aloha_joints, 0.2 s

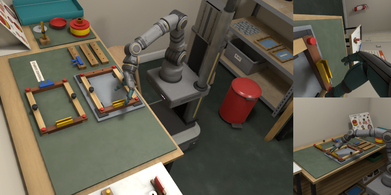R joints -22 9 -5 95 43 40 -109, 526 219 99, 59 -1 -81, 1 100 -1, 81, tips 12 -9 104, 20 87 105, 5 87 105. Torso joints 328. Base. Camera 960 970 985, -43 -56 -71, -86 50 13
[-0.381, 0.153, -0.086, 1.664, 0.748, 0.701, -1.910, 1.00, 0.012, -0.009, 0.104, 0.020, 0.087, 0.105, 0.005, 0.087, 0.105, 0.328, 0.000, 0.000, 0.000]

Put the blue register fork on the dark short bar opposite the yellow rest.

[-0.378, 0.153, -0.088, 1.665, 0.752, 0.703, -1.916, 1.00, 0.013, -0.009, 0.104, 0.020, 0.087, 0.105, 0.005, 0.087, 0.105, 0.328, 0.013, -0.019, 0.000]
